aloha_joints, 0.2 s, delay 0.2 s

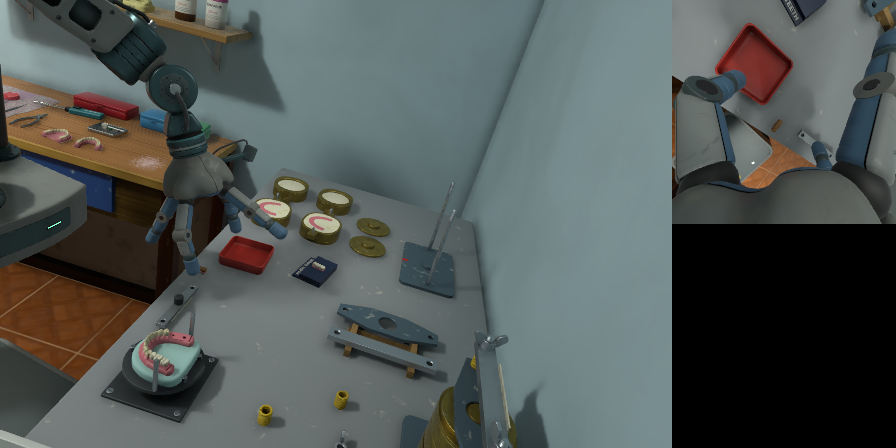R joints 49 -111 15 116 21 32 130, 451 175 61, 37 6 -93, 13 -99 -1, 132, tips 0 -75 158, 124 0 138, 0 77 158, -124 0 138. Torso joints 508. Camera 826 -433 504, -25 86 -45, 90 38 22
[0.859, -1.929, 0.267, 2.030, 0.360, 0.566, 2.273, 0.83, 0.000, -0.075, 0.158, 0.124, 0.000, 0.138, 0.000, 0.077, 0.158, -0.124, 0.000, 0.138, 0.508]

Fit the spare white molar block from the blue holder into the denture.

[0.731, -1.715, 0.403, 1.789, 0.301, 0.729, 2.264, 0.60, 0.000, -0.055, 0.158, 0.124, 0.000, 0.138, 0.000, 0.059, 0.158, -0.124, 0.000, 0.138, 0.508]
